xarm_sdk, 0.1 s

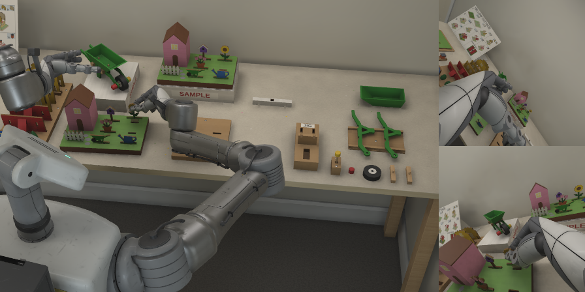R 757 100 85, -4 83 -56, 99 10 7, 0, tips 18 44 134, 18 57 136, 7 49 68, -11 47 60. L 575 130 374, 72 -66 -21, -60 -74 30, 104, tips 9 10 133, 25 -112 135, 6 -113 135, -11 -113 131. Base. Camera -623 -565 1358, 70 20 -69, 27 -96 -1
right.set_servo_cartesian([757.1, 99.9, 85.1, 172.7, -55.6, 101.6])
right.set_gripper_position(0)
right.move_thumb(17.5, 44.0, 133.7)
right.move_index(17.7, 57.1, 135.7)
right.move_middle(7.2, 48.7, 68.0)
right.move_ring(-10.8, 46.7, 60.4)
left.set_servo_cartesian([575.1, 130.3, 374.4, 125.5, -68.7, 13.7])
left.set_gripper_position(850)
left.move_thumb(8.8, 9.9, 133.1)
left.move_index(24.9, -112.4, 134.9)
left.move_middle(6.5, -112.6, 135.3)
left.move_ring(-11.4, -113.2, 131.3)
base.move(0.0, 0.0, 0.0)

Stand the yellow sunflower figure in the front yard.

right.set_servo_cartesian([756.9, 100.8, 81.2, 172.8, -55.6, 101.7])
right.move_thumb(21.5, 81.1, 113.7)
right.move_index(26.2, 18.5, 112.5)
right.move_ring(-10.7, 46.0, 60.7)
left.set_servo_cartesian([575.0, 130.7, 374.5, 125.5, -68.7, 13.7])
